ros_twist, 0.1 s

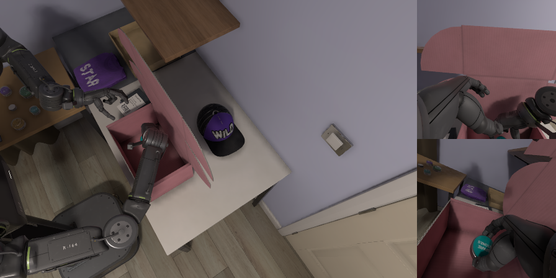R 551 24 193, -24 9 -97, 36 93 0, 44, tips 13 10 105, 20 65 105, 5 68 105, -8 34 48, -18 34 43. L 519 79 372, 39 -63 -67, -91 -37 -17, 60, tips 13 -2 105, 20 -72 106, 5 -76 105, -9 -34 56, -18 -32 51. Base. Camera 532 -481 1169, 22 35 -91, 85 -52 0

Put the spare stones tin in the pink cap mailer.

right_twist: {linear: {x: -0.011, y: 0.006, z: -0.228}, angular: {x: -0.01, y: 0.00, z: 0.40}}
right_gripper: {position: 0.029}
right_thumb: {thumb_x: 0.000, thumb_y: 0.000, thumb_z: 0.000}
right_index: {index_x: 0.000, index_y: 0.000, index_z: 0.000}
right_middle: {middle_x: 0.000, middle_y: 0.000, middle_z: 0.000}
right_ring: {ring_x: 0.000, ring_y: 0.000, ring_z: 0.000}
right_little: {little_x: 0.000, little_y: 0.000, little_z: 0.000}
left_twist: {linear: {x: -0.030, y: 0.066, z: -0.077}, angular: {x: 0.72, y: -0.25, z: -0.71}}
left_gripper: {position: 0.038}
left_thumb: {thumb_x: 0.000, thumb_y: -0.041, thumb_z: 0.000}
left_index: {index_x: 0.000, index_y: 0.023, index_z: 0.001}
left_middle: {middle_x: 0.000, middle_y: 0.029, middle_z: 0.000}
left_ring: {ring_x: 0.000, ring_y: 0.000, ring_z: 0.000}
left_little: {little_x: 0.000, little_y: 0.000, little_z: 0.000}
cmd_vel: {linear: {x: 0.000, y: 0.000}, angular: {z: 0.00}}
